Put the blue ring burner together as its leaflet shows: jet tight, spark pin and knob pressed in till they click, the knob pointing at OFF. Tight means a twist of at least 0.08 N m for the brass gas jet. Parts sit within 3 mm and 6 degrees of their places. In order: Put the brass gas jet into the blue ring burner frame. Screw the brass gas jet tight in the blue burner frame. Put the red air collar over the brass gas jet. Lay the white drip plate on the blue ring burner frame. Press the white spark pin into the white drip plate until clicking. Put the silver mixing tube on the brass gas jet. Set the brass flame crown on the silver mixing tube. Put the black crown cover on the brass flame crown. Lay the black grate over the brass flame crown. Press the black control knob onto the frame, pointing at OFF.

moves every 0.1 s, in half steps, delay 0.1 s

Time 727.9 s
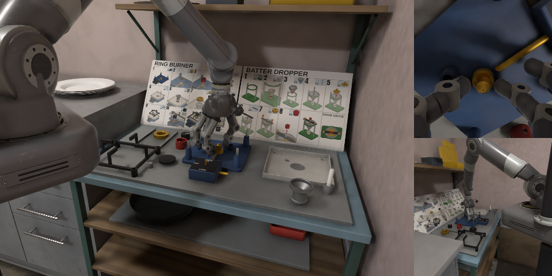C523 R512599470500600500422500437031t500470674i530559678m500525679r470559678e444463442

R501496498500404500500t500501502
R500500500500392500500t500503502
R502500501500390500500t500503502
R502498501500390500500
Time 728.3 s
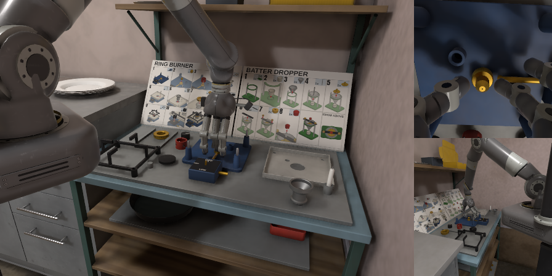C523 R512598470500600500490500401030t500472675i530559678m500525679r470559678e451459435

R500498500500392500500
R500500500499392502500t500501500
R500500500499390502500
R500500500502390501500e542490465
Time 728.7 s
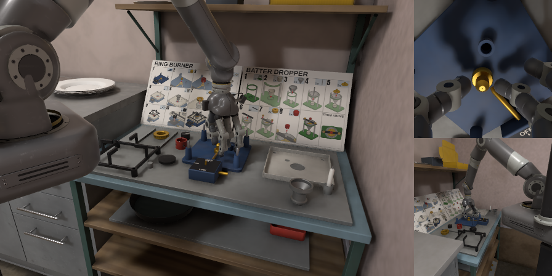C523 R512598470500600500568500427029t500473676i530559678m500525679r470558678e459457429

R499500498502390501500
R501498498500392500500
R500500500500392500500
R500500500500390500500
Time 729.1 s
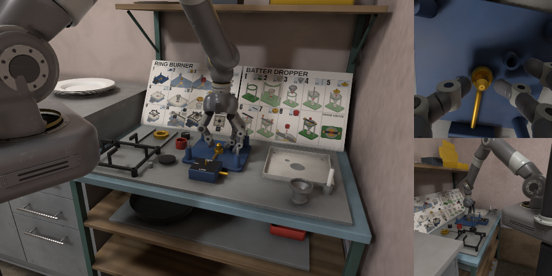C523 R512598470500600500600500503029t500473676i530559678m500525679r470558678e467455422

R501500498500390500500
R500500500499392502500
R500500500499392502500
R500500500500390500500
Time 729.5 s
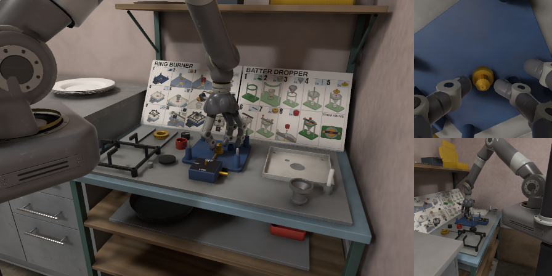C523 R512598470500600500564500577029t500473676i530559678m500525679r470558678e474456416

R500500500500390500500
R500500500500392500500
R500500500500392500500
R501500498500390500500
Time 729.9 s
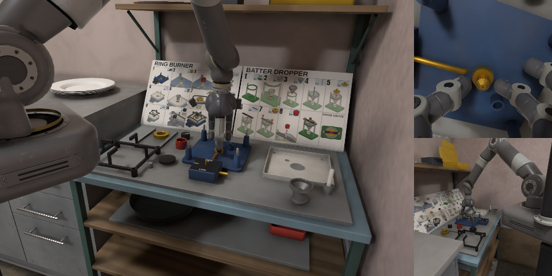C523 R512598470500600500474500597029t500473676i530559678m500525679r470558678e480457410

R500500500500390500500
R500500500500392500500
R500500500500392500500
R500500500500392500500
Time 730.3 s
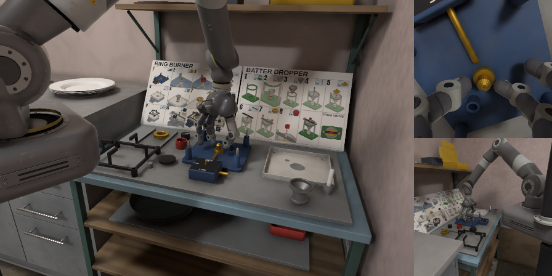C523 R512598470500600500411500545029t500473676i530559678m500525679r470558678e486459404

R500500500500394500500
R500502500500396500500
R500504500500396500500
R500504500500410500500e525518480
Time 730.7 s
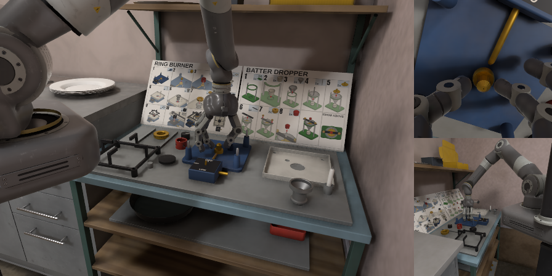C523 R512599470500600500403500476029t500473676i530559678m500525679r470558678e492463399

R500506500500430500500
R500506500500456500500
hold
R500500500500498500500
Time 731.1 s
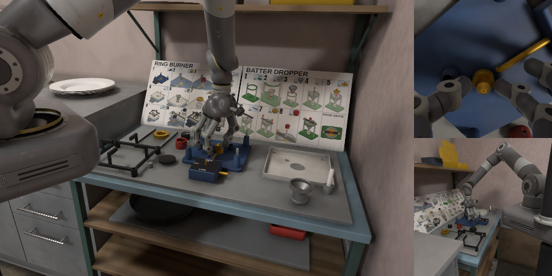C523 R512599470500600500418500443028t500474676i530559678m500525679r470558678e494465397

hold
Rt500499501
Rt500506501m500490499
Rt500512501
Rt500513499m500490498
Rt500506499m500489497
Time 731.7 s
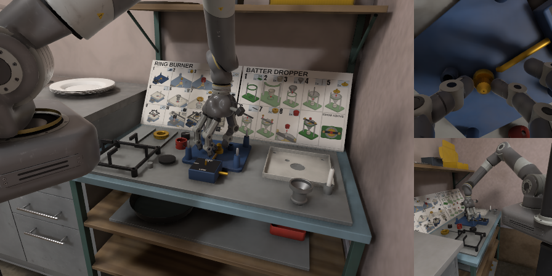C523 R512599470500600500418500443014t500481677i530559678m500518678r470558678e494465397

Rt500503498m500488497
Rt500503497
Rt500504496
Rt500505496
Rt500507496
Rt500508497
Rt500509498
Rt500511498
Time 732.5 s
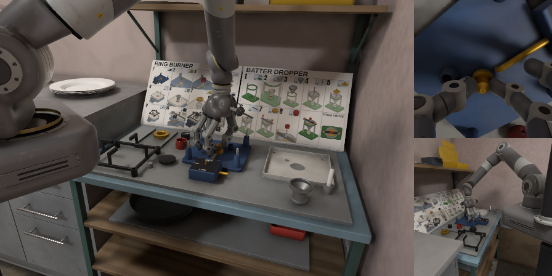C523 R512599470500600500418500443013t500481676i530559678m500518679r470558678e494465397

Rt500511499
R500502500501514498500t500511499m500489496
R498502499500538500500
R498502499500566500500
R498504499500590500500t500508496
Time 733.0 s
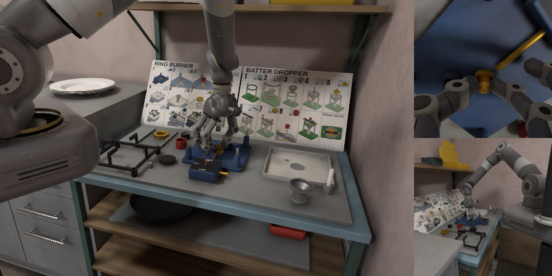C523 R512599470500600500403500477013t500483677i530559678m500519679r470558678e493464399

R498504499500602500500t500507495
R498504499500606500500t500505493
R498502501500608500500t500504493
R499502502501610498500t500504494
